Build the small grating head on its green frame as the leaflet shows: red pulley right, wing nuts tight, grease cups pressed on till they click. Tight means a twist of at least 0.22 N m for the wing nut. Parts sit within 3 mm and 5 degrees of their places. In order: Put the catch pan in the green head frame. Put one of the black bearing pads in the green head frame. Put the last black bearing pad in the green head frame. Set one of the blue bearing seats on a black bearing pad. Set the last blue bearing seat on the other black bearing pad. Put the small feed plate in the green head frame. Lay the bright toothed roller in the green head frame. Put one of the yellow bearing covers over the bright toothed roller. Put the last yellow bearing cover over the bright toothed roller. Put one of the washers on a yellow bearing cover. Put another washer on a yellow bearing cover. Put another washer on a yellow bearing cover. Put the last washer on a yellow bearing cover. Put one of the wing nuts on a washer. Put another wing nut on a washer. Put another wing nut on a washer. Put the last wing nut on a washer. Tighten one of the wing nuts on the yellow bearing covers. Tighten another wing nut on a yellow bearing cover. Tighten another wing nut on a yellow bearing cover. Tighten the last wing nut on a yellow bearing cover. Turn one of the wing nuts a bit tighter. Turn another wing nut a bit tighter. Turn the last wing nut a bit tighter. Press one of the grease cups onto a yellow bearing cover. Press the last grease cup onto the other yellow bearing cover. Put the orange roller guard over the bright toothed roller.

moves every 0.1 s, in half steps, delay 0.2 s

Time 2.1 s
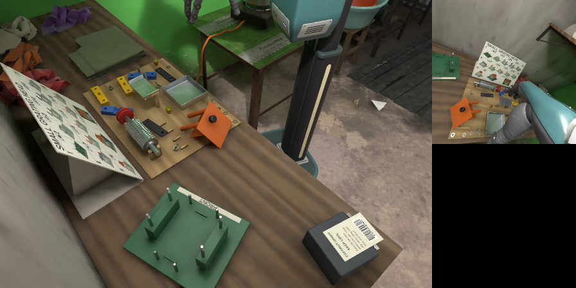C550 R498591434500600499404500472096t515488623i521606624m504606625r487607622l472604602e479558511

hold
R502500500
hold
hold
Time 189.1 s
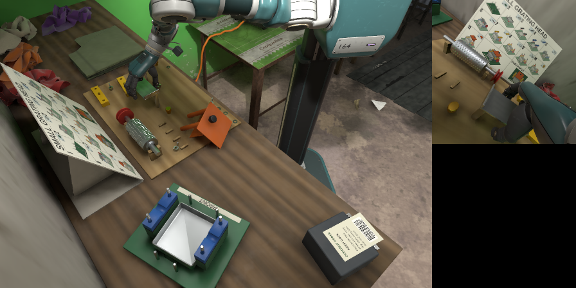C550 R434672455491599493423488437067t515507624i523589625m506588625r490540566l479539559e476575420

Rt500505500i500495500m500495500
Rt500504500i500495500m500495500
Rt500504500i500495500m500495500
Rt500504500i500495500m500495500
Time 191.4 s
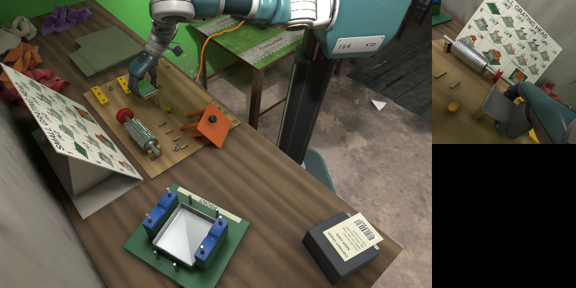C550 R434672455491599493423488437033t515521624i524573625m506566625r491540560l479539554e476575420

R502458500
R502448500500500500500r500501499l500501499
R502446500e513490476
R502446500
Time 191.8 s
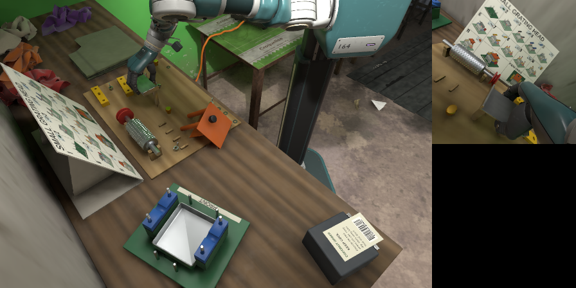C550 R434667455491599493423488437033t515522624i524573625m506566625r490540558l479540552e477573418

R504444494r500502499l500501499
R515438468500496500500
R530434435500494500500
R544442407500492500500
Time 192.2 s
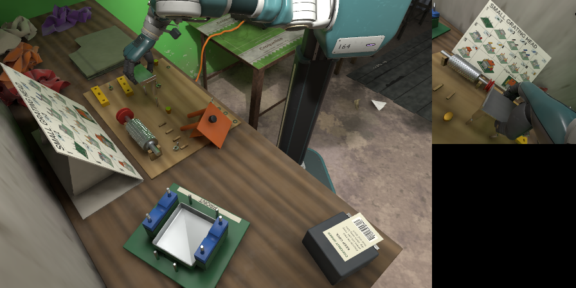C550 R435656454491599493423488437033t514522623i524573625m506566625r490542557l478542551e481570413

R553458391500490500500
R555470385500490500500
R555476383500490498500
R555480383500488498500
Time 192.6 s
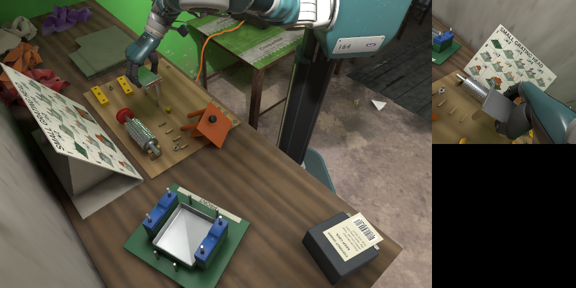C550 R444645433491599492428488432033t514522623i524573625m506566625r490542556l478542551e495559399

R557482383500486500500
R557482383498486500500
R555484385498488500500
R555486385500488500500
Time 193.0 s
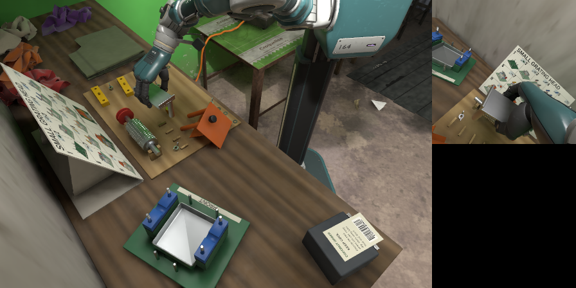C550 R456641407492599492434489426033t514522623i524573625m506566625r490542556l478542551e518553385

R557486383500488500500
R557486383500488500500
R555490385500488500500
R555494385498488500500e570488506
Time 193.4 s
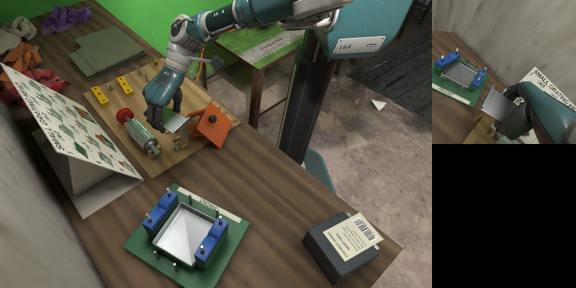C550 R468639382493599491441489420033t514522623i524573625m506566625r490542556l478542551e542551378

R555498383498488500500e539456531
R555504385500490500500e509442542
R551514393500492500500e487454536
R538534425498494500500e476490509
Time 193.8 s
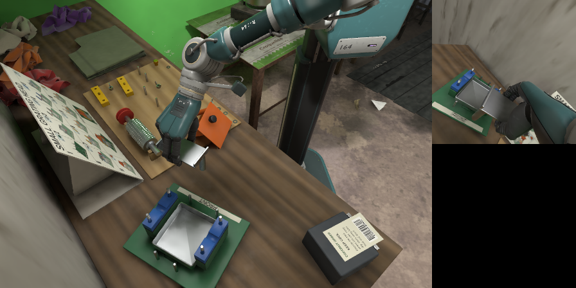C550 R479639356493599491448489415033t514522623i524573625m506566625r490542556l478542551e558547379

R521556461e481530476
R508566488e489554458
R504560500e493556460
R502534506e493536476
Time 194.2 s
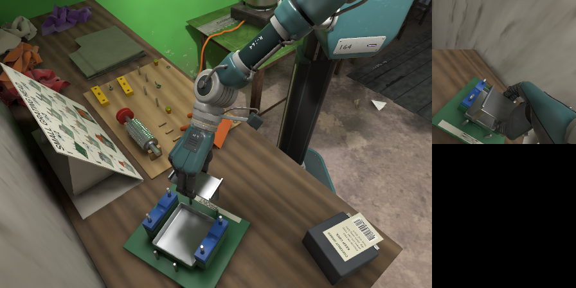C550 R486648341494599490451489414033t514522623i524573625m506566625r490542556l478542551e556544381

R502510506t502514498i499491498r500501499e496512492
hold
hold
hold
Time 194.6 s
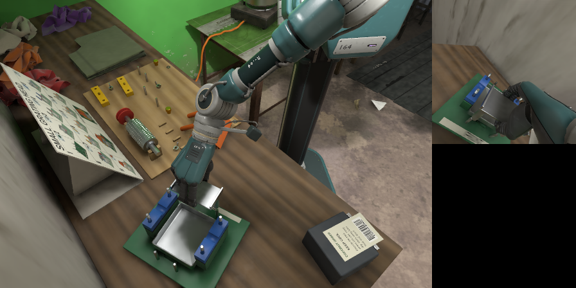C550 R486655341494599490451488414033t515521624i523573625m506566625r490543556l478542551e555552376

hold
hold
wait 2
R502498504
R502502504500500502500
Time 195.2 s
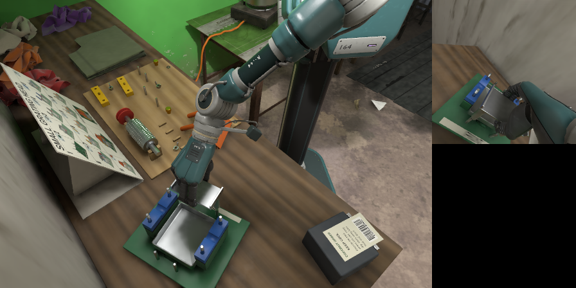C550 R486655341494599490451488414033t515521624i523572625m506566625r490543556l478542551e555552376

R502508502500500504500
R504508502
R504508502
R502506502498500500500
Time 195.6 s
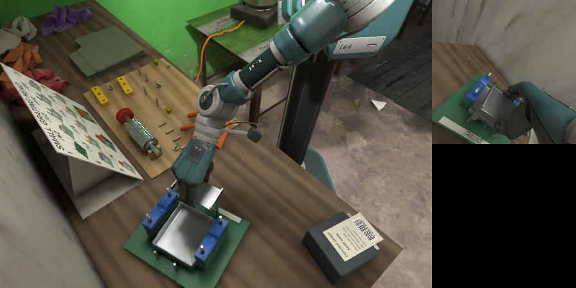C550 R486656342492599490451488414033t515521624i523572625m506566625r490543556l478542551e556554375

R502506502
R502504504
R502504504
R502504502
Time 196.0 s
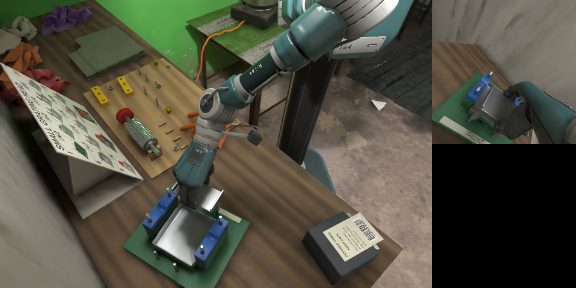C550 R486658341492599489451487414033t515521624i523572625m506566625r490543556l478542551e557556374

R502504502
R502502502t500515497i500492499m500493498
R502504502
R500506502
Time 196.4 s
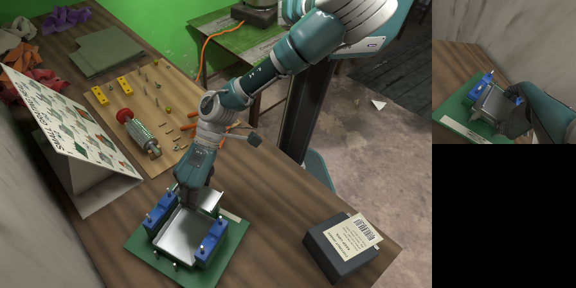C550 R486660341492599490451487414033t515521624i523572625m506566625r490543556l478542551e557557373

R500508502
R502508502
R502508502
R502508502
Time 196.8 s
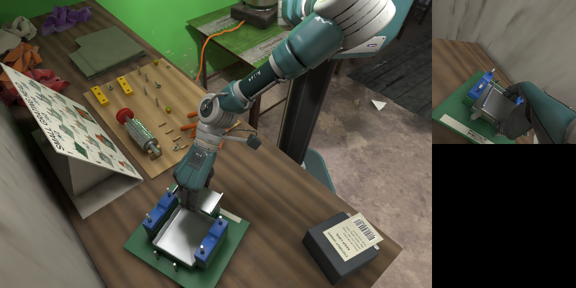C550 R486662341492599490451487414033t515522623i524572625m507566625r490543556l478542551e556559372

R502508502
R502508502
R502508502
R502508502
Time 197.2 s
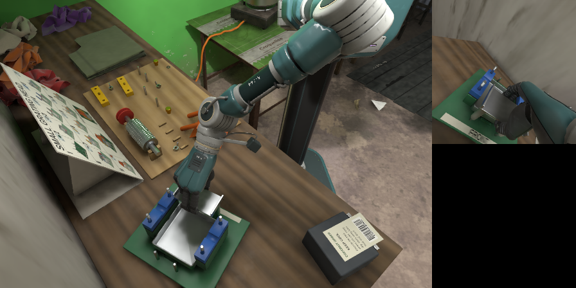C550 R486664341492599490451487414033t515522623i524572625m507566625r490543556l478542551e556562371

R502508502
R502508502
R502508502
R502508502
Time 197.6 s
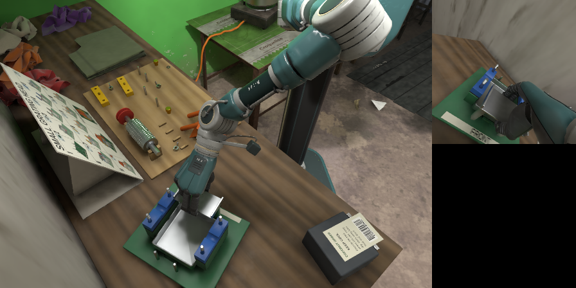C550 R486667341492599490451487414033t515522623i524572625m507566625r490543556l478542551e556564370

R502508502
R502506502
R500504502
R500502502
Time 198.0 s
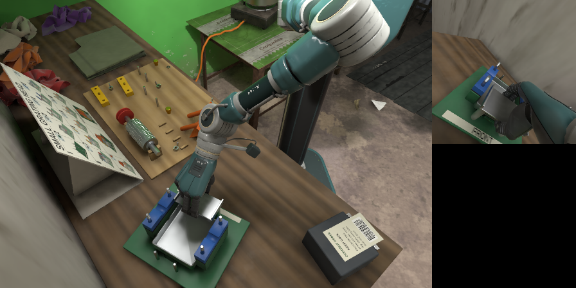C550 R486669341492599490451487414033t515522623i524572625m507566625r490543556l478542551e556566369

R502502502
R502502502
hold
R502500502
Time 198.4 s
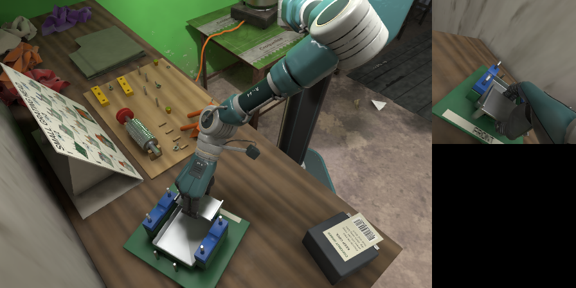C550 R486671341492599490451487414033t515522623i524572625m507566625r490543556l478542551e556567369

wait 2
R502500502t501512498i499493499m499494498
Rt500505499i500497499m500497499
Rt500499500i500501500m500501500
Rt500499500i500501500
Rt500499500i500502500m500502500
Rt500499500i500502500m500502500
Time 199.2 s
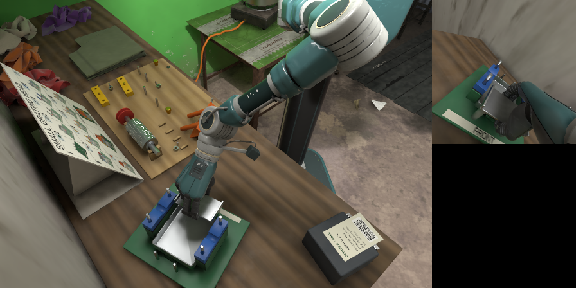C550 R486671341492599489451487414036t515520623i524574625m507567625r490543556l478542551e556568368

Rt500496500i500504500m500505500r500500501
Rt500488501i500510500m500516500r500499502l500499501
Rt500483501i500514500m500520500r500498506l501498505
Ri499513501m500518500r500499504l500498504
Rt500493500i499507500r500498507l501498506
hold
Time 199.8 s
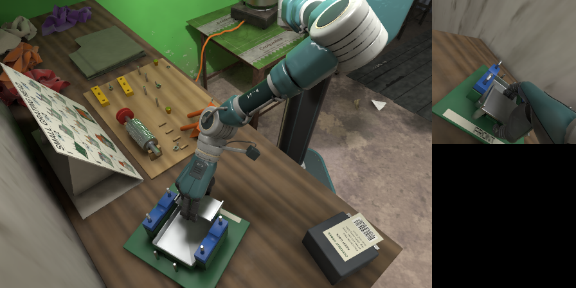C550 R486671341492599490451487414059t515509624i524584625m507582625r490542558l478541552e556568368

Rr500499505l501499504
R500492502
R502484502
R502468504
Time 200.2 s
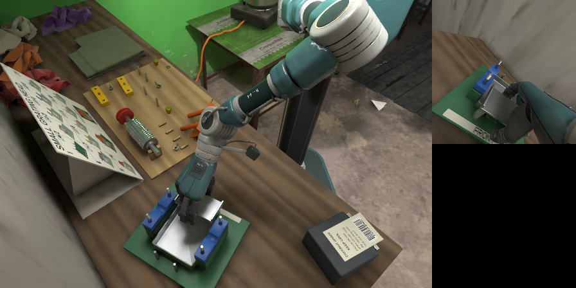C550 R486671341492599490451487414074t515502624i523591625m507591625r490540565l479539558e556568368

R502454502e496456518
R502452502
R502460502
R502474502
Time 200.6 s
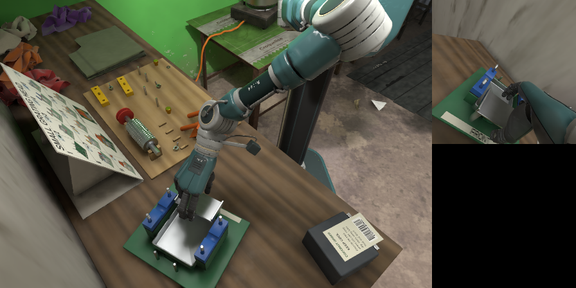C550 R486665341492599490451487414074t514502624i523591625m507591625r490540566l479539559e556562371

hold
hold
hold
R492474516500502500500t501502500i500498500m500499500
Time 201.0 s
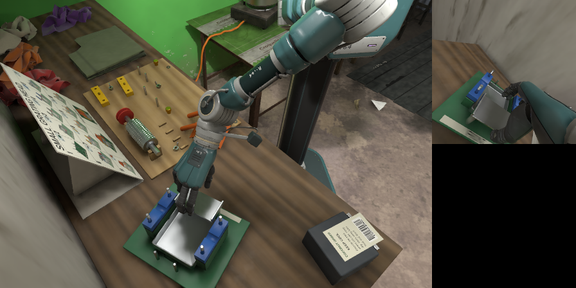C550 R486660342492599489451487414074t514502624i523591625m507591625r490540566l479539559e556557373

R479452535502506500500t501507501i500496501m500497500r500500499l500501499
R458454563502510498500t500502500i500499500m500498500r499500500l500501500
R438468588502512496500
R427482600504512496500r500500501l500500501e421474522
